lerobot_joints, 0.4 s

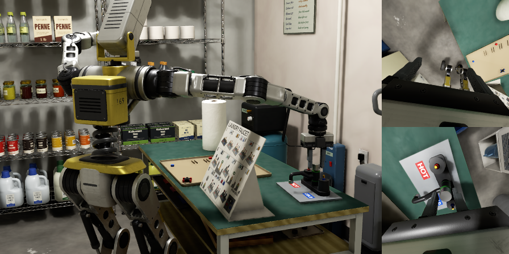R joints 75 81 -101 47 -74 70 -66, 325 -688 105, 0 0 -100, 50 -87 0, 35. L joints 126 37 -115 71 -63 98 -149, 511 264 410, 0 0 -100, 2 -100 0, 110. Torso joints 388. Base. Camera -1358 -988 581, 88 43 -19, 44 -90 -2
{"right_j1.pos": 75.2, "right_j2.pos": 80.6, "right_j3.pos": -100.5, "right_j4.pos": 47.1, "right_j5.pos": -73.8, "right_j6.pos": 70.2, "right_j7.pos": -66.0, "right_grip.pos": 32, "left_j1.pos": 126.4, "left_j2.pos": 37.1, "left_j3.pos": -114.8, "left_j4.pos": 70.7, "left_j5.pos": -62.9, "left_j6.pos": 98.2, "left_j7.pos": -149.3, "left_grip.pos": 100, "t1.pos": 387.7, "forward.pos": 0.0, "left.pos": 0.0, "turn_left.pos": 0.0}

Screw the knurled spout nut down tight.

{"right_j1.pos": 75.3, "right_j2.pos": 80.8, "right_j3.pos": -100.5, "right_j4.pos": 47.5, "right_j5.pos": -74.1, "right_j6.pos": 69.8, "right_j7.pos": -65.6, "right_grip.pos": 0, "left_j1.pos": 126.4, "left_j2.pos": 37.1, "left_j3.pos": -114.8, "left_j4.pos": 70.7, "left_j5.pos": -62.9, "left_j6.pos": 98.2, "left_j7.pos": -149.3, "left_grip.pos": 100, "t1.pos": 387.7, "forward.pos": 0.0, "left.pos": 0.0, "turn_left.pos": 0.0}
